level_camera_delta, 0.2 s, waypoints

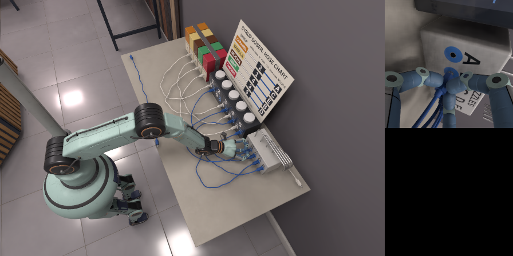R 277 1032 455, 93 36 7, 36 -88 -31, 10, tips 0 -17 133, 5 2 127, -14 9 133. Base. Camera 1086, 0 87 49, 100 1 0

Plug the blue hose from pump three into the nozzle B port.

R495503497500498499503t500499500i502501500m499500500 B500500500
